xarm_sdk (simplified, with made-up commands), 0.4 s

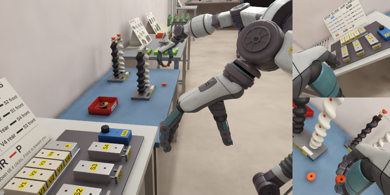R 532 -955 141, -1 -1 -100, 100 -2 0, 21, tips 21 36 153, 34 75 154, 9 80 155. L 542 346 329, 0 0 -100, -100 0 0, 119, tips 22 14 152, 30 -130 154, 6 -130 154. Base. Camera 650 850 664, 2 -92 -40, -100 0 -4
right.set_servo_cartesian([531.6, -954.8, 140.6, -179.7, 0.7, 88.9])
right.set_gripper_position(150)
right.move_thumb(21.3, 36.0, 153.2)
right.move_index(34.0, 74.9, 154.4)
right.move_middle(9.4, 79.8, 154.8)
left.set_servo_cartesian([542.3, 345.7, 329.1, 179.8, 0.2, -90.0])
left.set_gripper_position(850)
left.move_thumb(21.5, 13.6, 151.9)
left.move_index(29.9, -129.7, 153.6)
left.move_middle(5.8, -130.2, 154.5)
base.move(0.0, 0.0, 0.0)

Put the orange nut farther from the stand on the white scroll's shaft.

right.set_servo_cartesian([546.1, -908.8, 230.5, -179.6, 0.1, 98.0])
right.set_gripper_position(43)
right.move_thumb(22.2, 48.8, 150.0)
right.move_index(32.7, 69.2, 152.6)
right.move_middle(8.7, 72.3, 152.1)
left.set_servo_cartesian([542.6, 345.5, 329.1, 179.8, 0.2, -90.0])
base.move(0.2, 0.0, 0.0)
